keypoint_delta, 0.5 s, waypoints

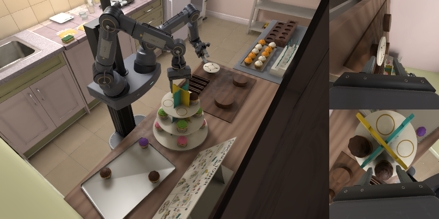R 45 737 824, 2 99 -17, -99 0 -16, 69. L 276 915 1356, 33 21 -92, 7 -98 -20, 52. Base. Camera 988, -3 73 68, 100 4 0

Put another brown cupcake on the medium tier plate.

R503446512500501501500501501 L500500500 B500500500
